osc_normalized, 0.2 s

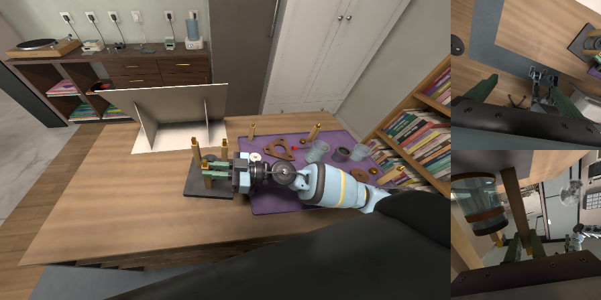R 442 -31 133, 33 94 0, -94 33 0, 19. L 329 300 383, 0 0 -100, 0 -100 0, 110. Base. Camera 197 -20 503, 63 -17 -76, -26 -97 0

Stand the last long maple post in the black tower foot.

[0.000, 0.000, -0.005, 0.002, -0.005, 0.000, 0.46, 0.000, 0.000, 0.000, 0.000, 0.000, 0.000, -1.00, 0.000, 0.000, 0.000]
